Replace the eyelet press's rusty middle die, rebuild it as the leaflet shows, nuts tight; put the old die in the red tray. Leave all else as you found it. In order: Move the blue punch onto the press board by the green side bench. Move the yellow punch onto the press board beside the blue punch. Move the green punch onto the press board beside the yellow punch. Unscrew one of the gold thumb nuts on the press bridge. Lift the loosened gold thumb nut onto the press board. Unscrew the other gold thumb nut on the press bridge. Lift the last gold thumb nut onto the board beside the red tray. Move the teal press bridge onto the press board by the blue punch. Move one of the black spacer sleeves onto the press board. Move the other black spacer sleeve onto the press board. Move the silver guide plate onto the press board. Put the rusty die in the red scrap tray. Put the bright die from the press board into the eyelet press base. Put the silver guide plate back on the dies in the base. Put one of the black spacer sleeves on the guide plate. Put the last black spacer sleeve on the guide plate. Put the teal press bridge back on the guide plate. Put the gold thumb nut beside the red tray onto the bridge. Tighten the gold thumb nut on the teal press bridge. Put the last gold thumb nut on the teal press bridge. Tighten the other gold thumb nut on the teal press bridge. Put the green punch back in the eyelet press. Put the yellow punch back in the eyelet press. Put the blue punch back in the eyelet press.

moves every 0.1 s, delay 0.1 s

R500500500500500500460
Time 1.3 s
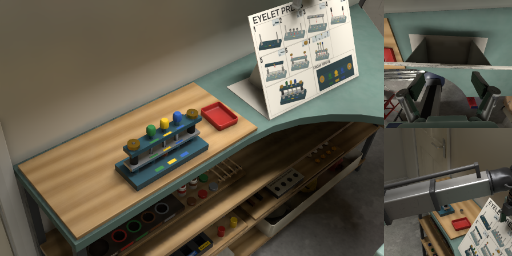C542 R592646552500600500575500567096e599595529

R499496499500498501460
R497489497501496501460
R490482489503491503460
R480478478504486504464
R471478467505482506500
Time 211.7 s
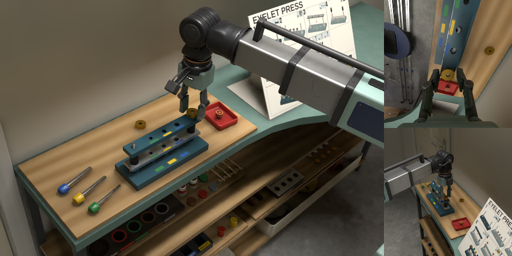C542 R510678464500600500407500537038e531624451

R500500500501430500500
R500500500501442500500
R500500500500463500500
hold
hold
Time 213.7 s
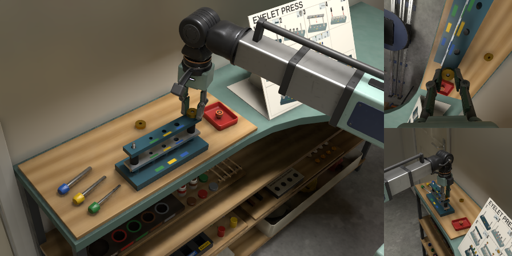C542 R510679464500600500413500549027e531624451

R500500500500570500500
R500500500500570501500
R500500500500570501500
R500500500500570501500
R500500500500569500500
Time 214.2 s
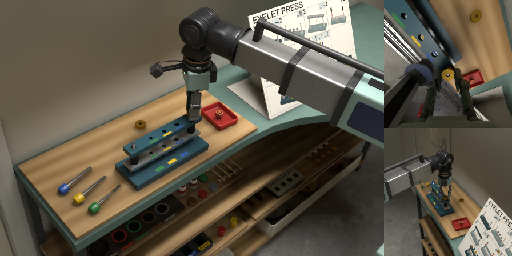C542 R510679464500600500493500600027e531624451

R500500501500569500500
R500500501500569501500
R500500501500570501500
R500500501500570501500
R500500501500570500500
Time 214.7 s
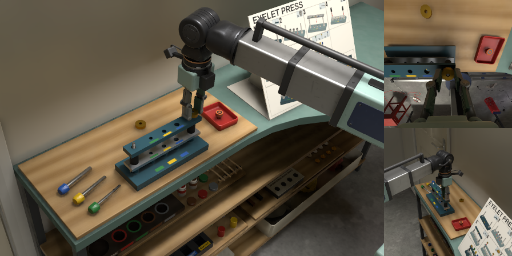C542 R510679464500600500579500562027e531624451

R500500501500570500500
R500500501500570500500
R500500501500570500500
R500500501500570500500
R500500501500570500500
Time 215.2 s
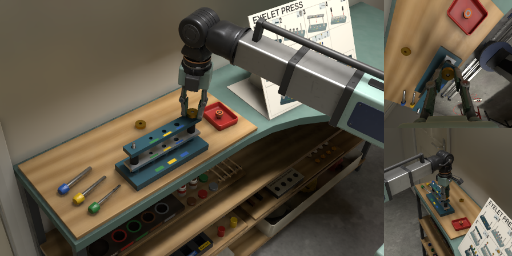C542 R510679464500600500595500468027e531624451

R500500501500569500500
R500500501500569500500
R500500501501570500500
R500501501501570500500
R500501501501566500500
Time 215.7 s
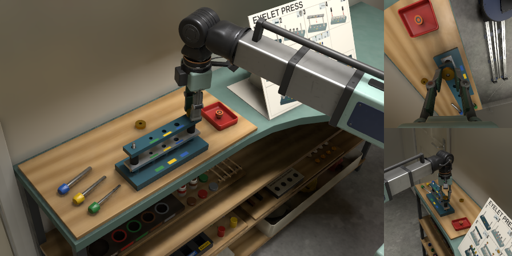C542 R510679464500600500527500404027e531624451

R500500500501548500500
hold
hold
hold
hold
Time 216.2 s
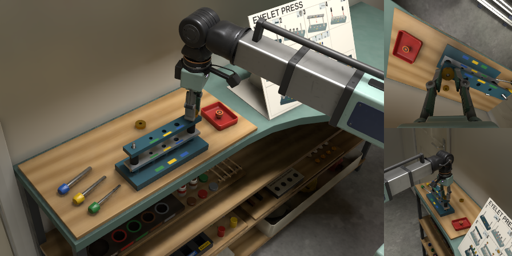C542 R510679464500600500467500406027e531624451

hold
R500500500501501500511
hold
hold
hold
hold
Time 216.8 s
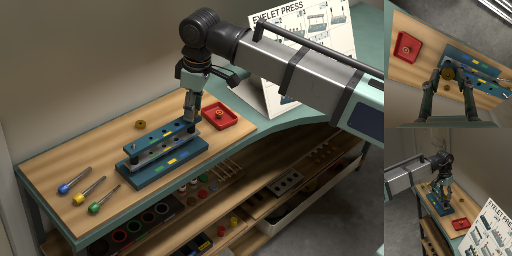C542 R510679464500600500465500406038e531624451

hold
R500500500500488500500
R500500500500467500500
R500500500500448500500
R500500500500437500500
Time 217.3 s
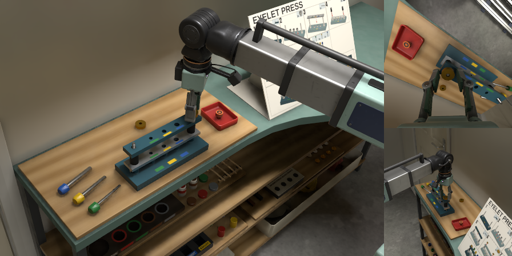C542 R510679464500600501485501401038e531624451

R500500500500432500500
R500500500500431500500
R500500501500430499500
R500500501500431499500
R500500500500431499500
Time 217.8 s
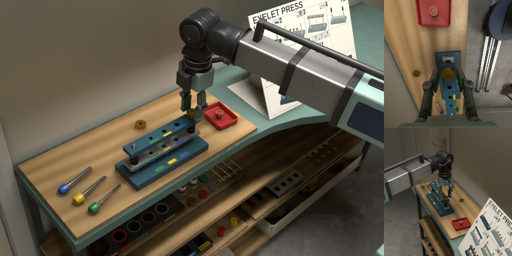C542 R510679465500600501572501430038e531624451

R500500500500431500500
R500500500500430500500
R500500500500430500500
R500500500500430500500
R500500500500430500500
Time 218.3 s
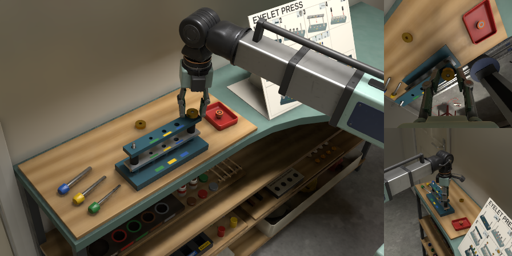C542 R510679465500600500598500520038e531624451

R500500500500430500500
R500500500500431500500
R500500500500431500500
R500500500501431499500
R500500500501430500500
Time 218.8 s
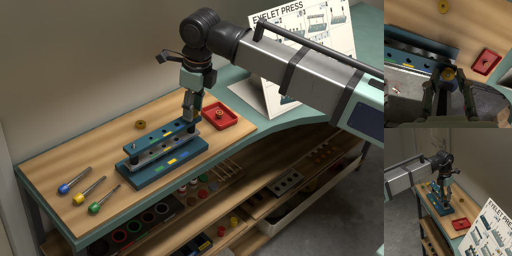C542 R510679465499600500537500593038e531624451

R500500500500430500500
R500500500500430500500
R500500500500431499500
R500500500500431500500
R500500500500430500500
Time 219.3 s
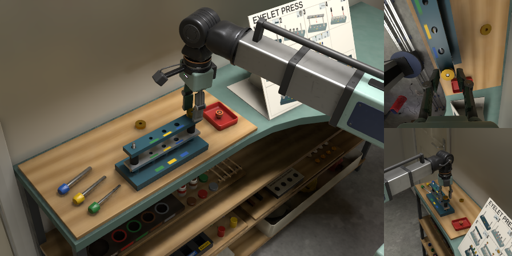C542 R510679465500600500444500583038e531624451

R500500500500430500500
R500500500501430500500
R500500500501431500500
R500500500500431500500
R500500500500442500500
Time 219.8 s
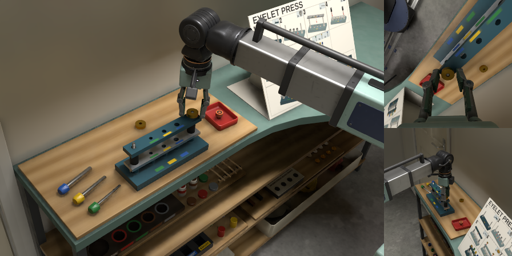C542 R510679465500600500400500499038e531624451

R500500500500463500500
hold
R500500500500494500500
hold
hold
